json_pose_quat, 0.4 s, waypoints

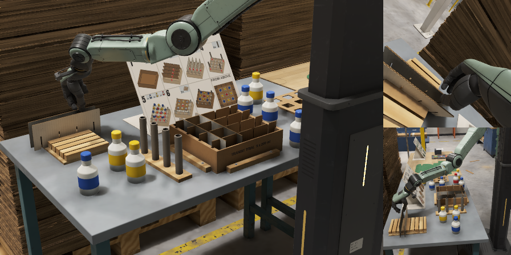R 710 387 108, 2 -19 -98, 100 9 0, 11, tips 19 41 148, 31 71 149, 8 72 150, -13 48 80. Base. Camera -997 991 780, 78 -48 -39, -53 -85 -2
{"arm": {"position": [0.710, 0.387, 0.108], "rotation": [0.071, 0.672, 0.734, -0.064], "gripper": 0.011, "thumb": [0.019, 0.041, 0.148], "index": [0.031, 0.071, 0.149], "middle": [0.008, 0.072, 0.150], "ring": [-0.013, 0.048, 0.080]}, "base": [0.000, 0.000, 0.000]}

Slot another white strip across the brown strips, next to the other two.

{"arm": {"position": [0.709, 0.387, 0.090], "rotation": [0.071, 0.672, 0.734, -0.063], "ring": [-0.013, 0.048, 0.079]}}
